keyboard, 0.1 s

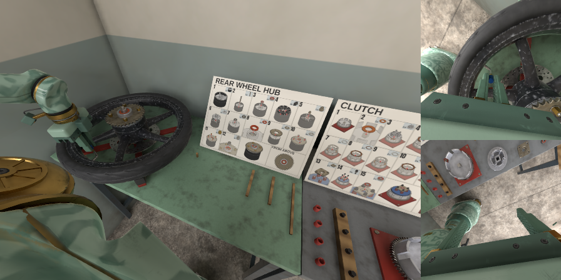R 522 188 -167, 0 100 1, 82 1 -57, 110. L -415 397 369, -1 100 0, -4 0 100, 11. Base. Head 35 45. Camera 530, 0 71 71, 100 0 0

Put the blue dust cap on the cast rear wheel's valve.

L> f1 w1 x4
